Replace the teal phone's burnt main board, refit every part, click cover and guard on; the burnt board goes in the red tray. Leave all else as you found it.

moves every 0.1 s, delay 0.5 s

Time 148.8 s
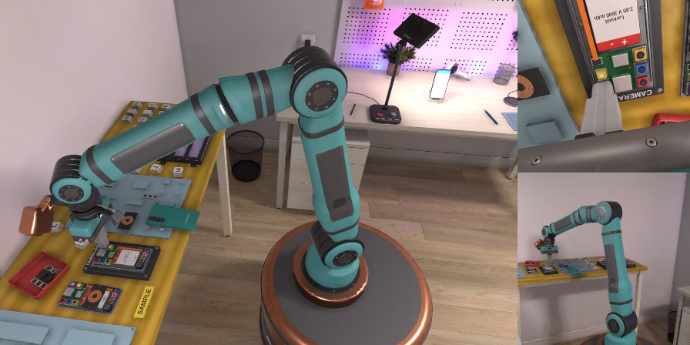C542 R402696396500600500486500401000

R501492500
R502490501
R508492500
R513495499
R516498498
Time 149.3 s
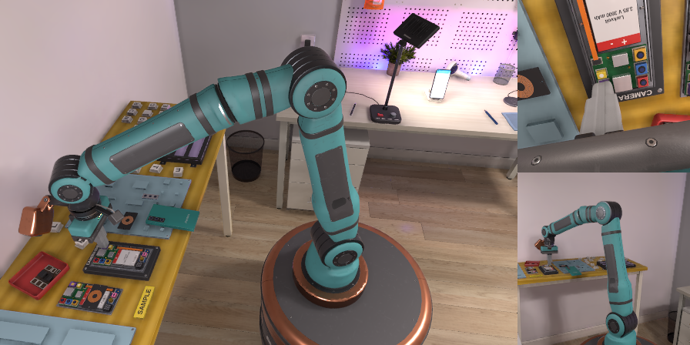C542 R402695396500600500486500401000

R516500498
R511503499
R507505500
R503506500
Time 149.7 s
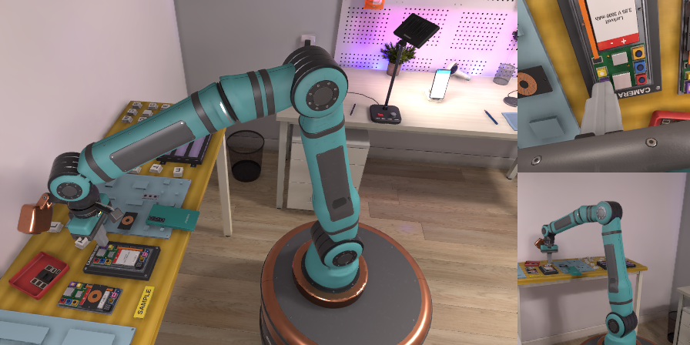C542 R402693396500600500486500401000

R501506500
R501507501
R501508502
R500509502
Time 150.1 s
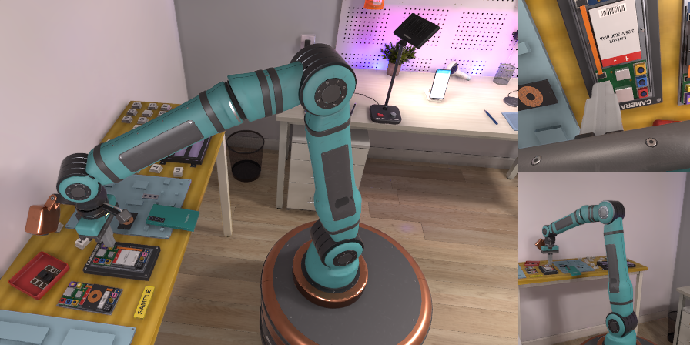C542 R407694395500600500486500401000

R499511501
R499512499
R500513498
R502514499
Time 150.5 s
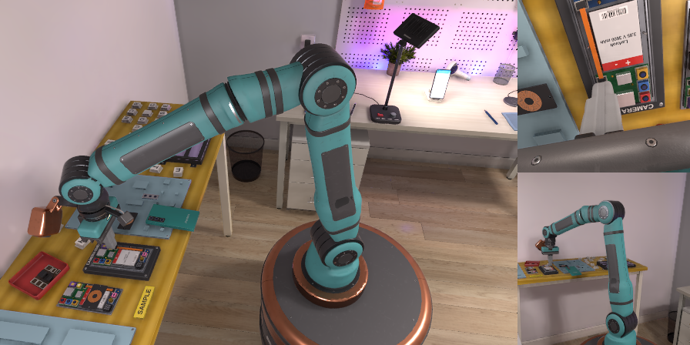C542 R407695395500600500486500401000

R503515500
R502516500
R501517501
hold
hold
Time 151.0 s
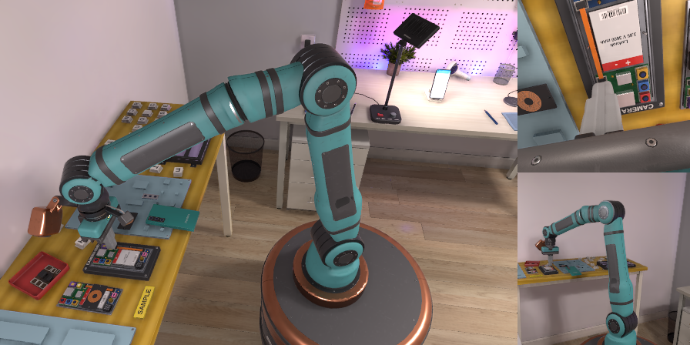C542 R407696395500600500486500401000

R501509500
R501502500
R501499500
R501497500
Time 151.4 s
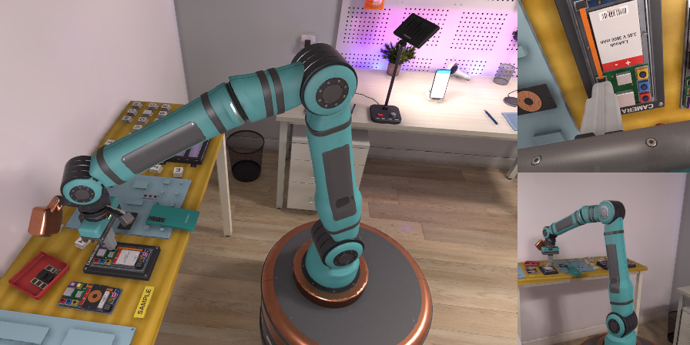C542 R407696395499600500486500401000

R501493500
R501489502
R502485510
R504485521
R507488538
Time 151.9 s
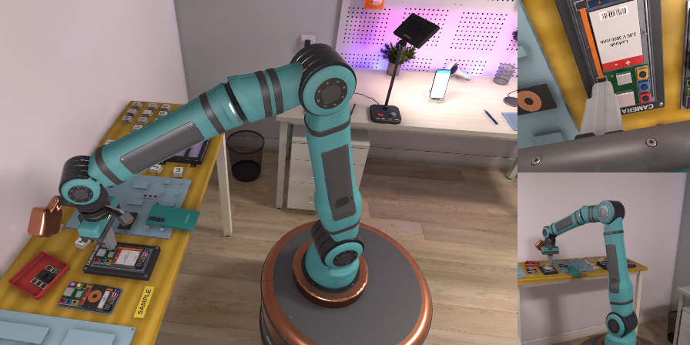C542 R407696395500600500486500401000

R509493551500500500540
R509501555500500500540
R508508551500500500540
R507513537500500500536
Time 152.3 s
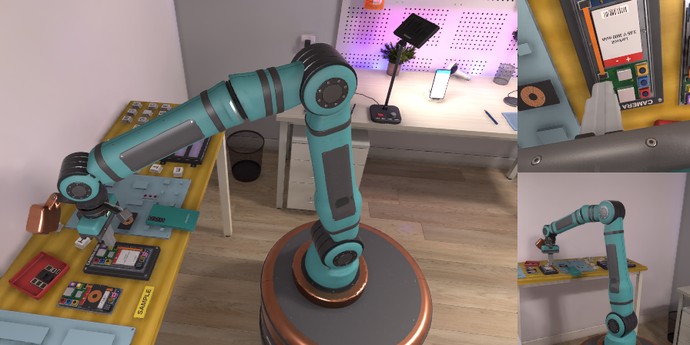C542 R407693396500600500486500401000

R505515524
R503511512
hold
hold
